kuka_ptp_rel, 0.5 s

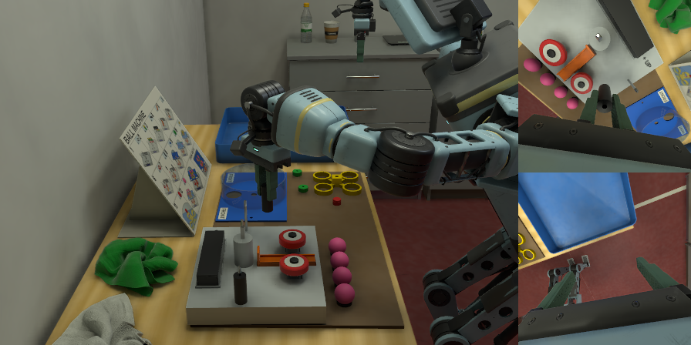R joints 39 119 8 103 122 -98 15, 380 -486 294, 0 0 -100, 0 -100 0, 110. L joints 134 47 -90 82 98 -101 -98, 579 321 181, -1 0 -100, 73 -69 0, 23. Torso joints 345. Base. Camera 413 1374 728, 15 -89 -42, -99 -16 -3

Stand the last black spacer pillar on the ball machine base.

R: PTP_REL {A1 0.06, A2 0.02, A3 0.01, A4 0.07, A5 0.02, A6 -0.01, A7 0.06}
L: PTP_REL {A1 -0.97, A2 -12.13, A3 0.86, A4 -16.54, A5 -1.79, A6 -0.34, A7 -5.43}
L: GRIP(17.5)
